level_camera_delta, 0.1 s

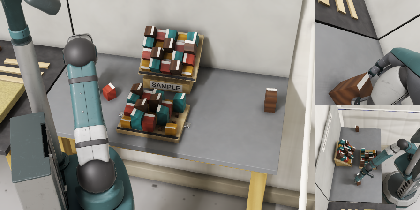R -326 1190 1518, 16 98 7, -37 0 93, 24, tips 16 19 124, 16 72 125, 7 44 68. Base. Camera 1270, -3 66 75, 100 4 0

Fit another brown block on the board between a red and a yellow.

R499500499506482488485t500503500i500497500m500500500
